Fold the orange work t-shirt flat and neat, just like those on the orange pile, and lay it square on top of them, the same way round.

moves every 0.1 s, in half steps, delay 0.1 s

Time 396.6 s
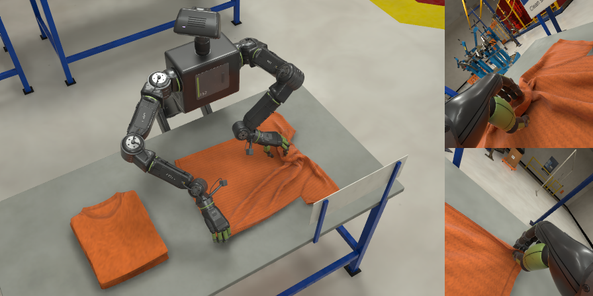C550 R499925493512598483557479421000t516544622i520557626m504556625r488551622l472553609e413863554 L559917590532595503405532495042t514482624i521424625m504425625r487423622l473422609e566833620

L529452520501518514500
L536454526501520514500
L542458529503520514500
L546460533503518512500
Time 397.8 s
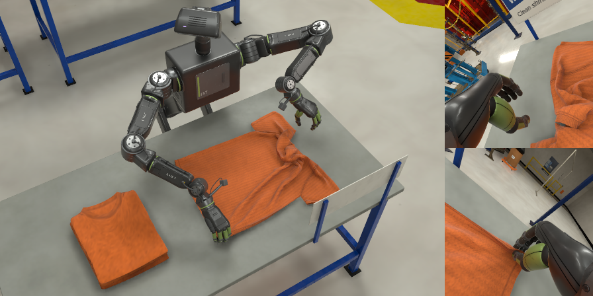C550 R500924493512598483557479421000t516544622i520557626m504556625r488551622l472553609e413863554 L590895612504600499407504537042t514482624i521424625m504424625r487423622l473422609e603828683

L526492522502508506500e506536552
L517494517
L509496509500502500500
hold
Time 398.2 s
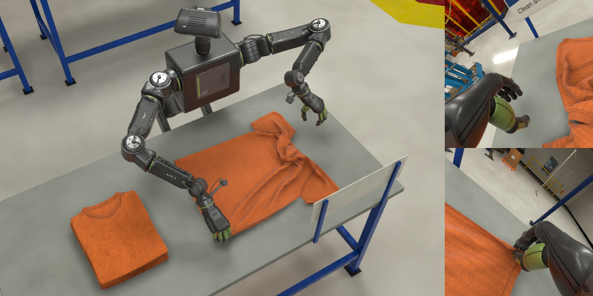C550 R500924493512598483557479421000t516544622i520557626m504556625r488551622l472553609e413863554 L595894617500600500409500541042t514482624i521424625m504425625r487423622l473422609e604836697

hold
hold
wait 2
L496498500
hold
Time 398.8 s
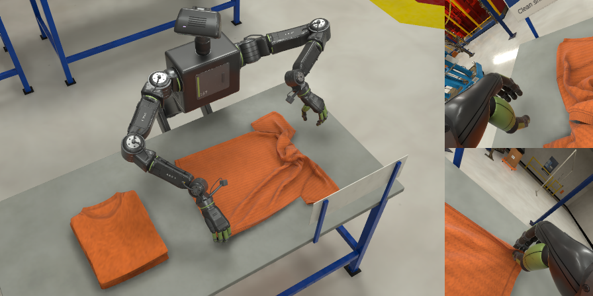C550 R500925493512598483557479421000t516544622i520557626m504556625r488551622l472553609e413863554 L595894617500600500409500541042t514482624i521424625m504424625r487423622l473422609e604836697

hold
hold
L494504498500502500500
L486510495498504498500r500501500
L475520488498508498500
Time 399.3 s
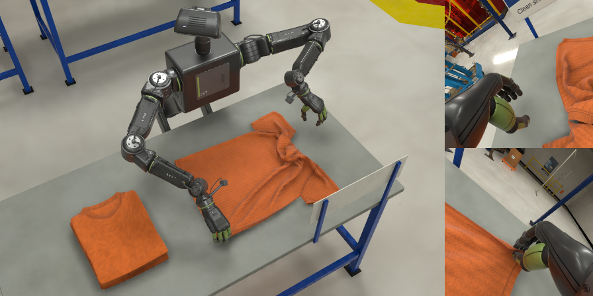C550 R500924493512598483557479421000t516544622i520557626m504556625r488551622l472553609e413863554 L594895616500600500409500542042t514482624i521424625m504424625r487423622l473422609e605835695

L467530482496510496500
L456540477496512494500
L452548475493516492500t501499500l500501500
L454552475493518492500i500501500
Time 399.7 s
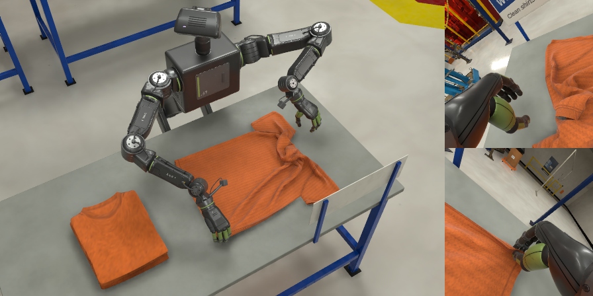C550 R500924493512598483557479421000t516544622i520557626m504556625r488551622l472553609e413863554 L586902611504600497413505550043t515482624i521424625m504424625r487424622l473422609e605836685

L460550479493520492500i500500501r500501500
L469548482493520492500t500495500i500502500m500502500
L473544486493518492500t500499500i500501500m500501500
L479540489493518492500e505540482
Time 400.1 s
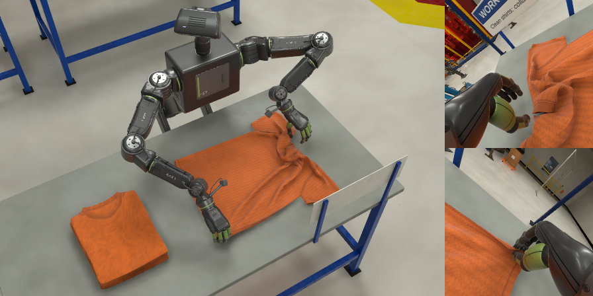C550 R500925493512598483557479421000t516544622i520557626m504556625r488551622l472553609e413863554 L579913607509599492421512560040t515480624i521425626m504425625r487425622l473422609e605839677

L483538491492520495500l500501500
L490534497492518495500
L490530497493518492500
L486524495494516494500e491472463
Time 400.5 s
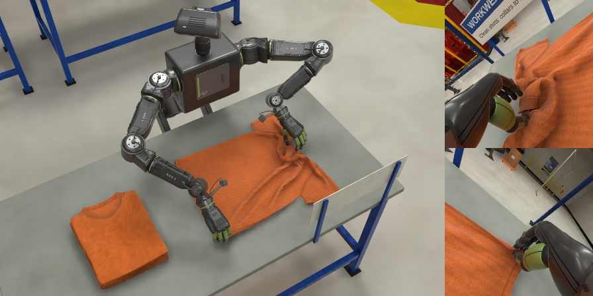C550 R500925493512598483557479421000t516544622i520557626m504556625r488551622l472553609e413864554 L576921604513598486431519570040t515480624i521426625m504426625r487425622l472423609e606847674

L496514498496512496500t500499500i500501500r500504500l500504500e473420436
L508502501500506496500t500500501m500501500r500501500l500501500e475430454
L506500502l500499500e486472479
Le498496494
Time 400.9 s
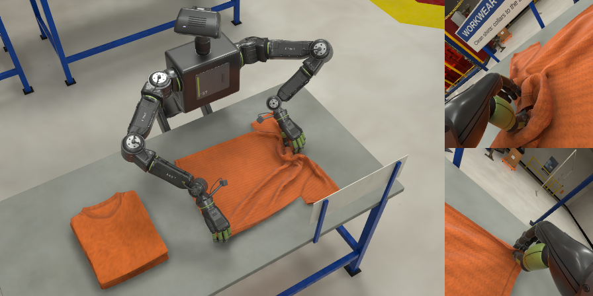C550 R499925493512598483557479421000t516544622i520557626m504556625r488551622l472553609e413863554 L575925603515597482439523576039t515480625i521426625m504426625r487427622l472425609e602836664

Lt500500499
hold
hold
hold
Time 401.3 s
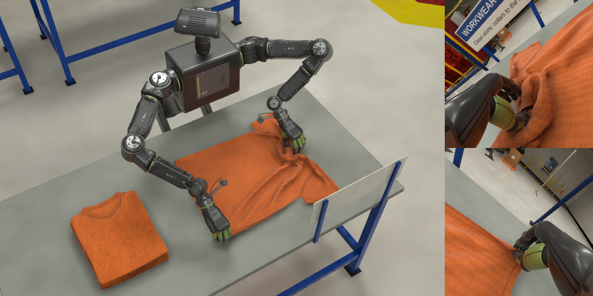C550 R499925493512598483557479421000t516544622i520557626m504556625r488551622l472553609e413863554 L575925603515597482439523576038t515480624i521427625m504427625r487426622l472424609e602836664

hold
Lt500497500i500502500m500501500r500506500l500506500
L502500500t500489498i500506499m500503499
L502500500500502502500t501482497i500509498m500505499l500505500e505506512
L502500500t501482496i500510498m500506499r500503500l500503500e507512516
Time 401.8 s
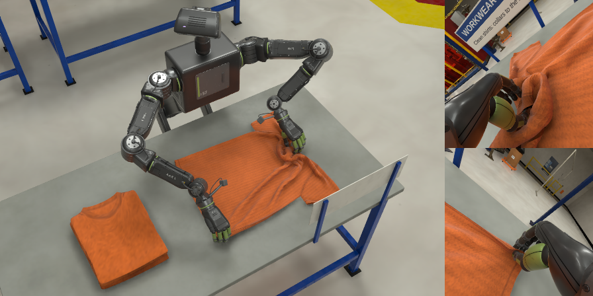C550 R499925493512598483557479421000t516544622i520557626m504556625r488551622l472553609e413863554 L575925603514597482439523576024t515470622i521432624m504430625r487432622l472429609e603837665

L502500500502500502500t501487497i500508499m500506499r500503500l500504500e507512514
L502500500t501492498i500506499m500505499r500504500l500505500e505510510
L502498500502500502500t501495499i500505499m500505500r500505500l500505500e503510510
L502498498t500496499i500505499m500504500r500505500l500504500e505510510
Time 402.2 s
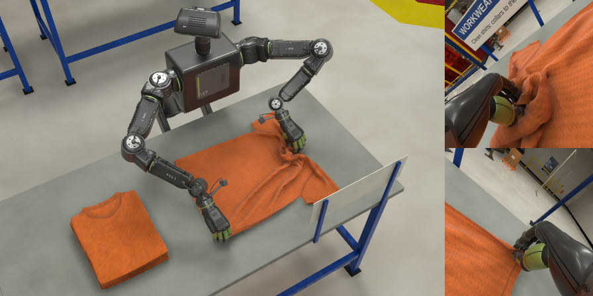C550 R500925493512598483557479421000t516544622i520557626m504556625r488551622l472553609e413863554 L576926603513598484439520577004t517458620i521441623m504437624r487436622l472435609e604839668

L502498498502500502500t500495499m500504500l500504500e505508510
Li499505499r500503500e503510508
L500498500502500502500t500494498i499506498m500503499r500503500l500503500e503510508
L500498498i499507498m500503499e505510508
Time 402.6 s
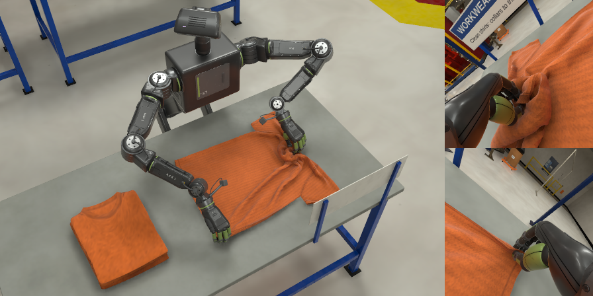C550 R500925493512598483557479421000t516544622i520557626m504556625r488551622l472553609e413864554 L576926602512598486439518577001t516457620i521441624m504440624r487441622l472439609e605841670

L502498498502500502500t501493497r500502500l501502500e505510510
Lt501493498m500503500e503510508
L502498498502500502500i500507498r500501500l500501500e503510508
Lt501492497i500508498m500503499r500501500l500502500e502508506
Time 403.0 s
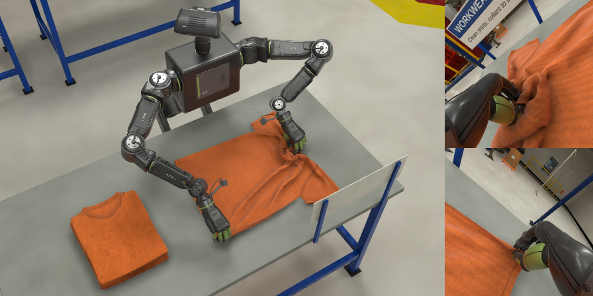C550 R500925493512598483557479421000t516544622i520557626m504556625r488551622l472553609e413864554 L577926602511599487439517577001t516457621i520441624m504441624r487443622l473441609e605843671

L500498500i500509498m500504499r500502500
Lt501491497
Li500509497l500501500
Lt501490496i500509497m501504499r500502500l500502500
Lt501489496i500510497
hold
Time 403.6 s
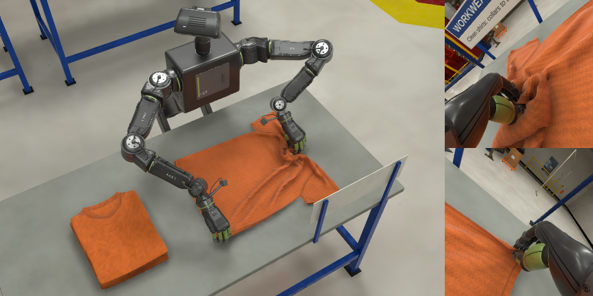C550 R500925493512598483557479421000t516544622i520557626m504556625r488551622l472553609e413863554 L577926601510599488439516577000t517457622i521442625m505443625r487446622l472444609e605844672

Ll500501500
Lt500488495i499511496m500505498r500501499
Ll500501500
Lr500501500
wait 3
L500496502e502504506
L502492502500502500500e503508514
L504486504502502502500e504508522
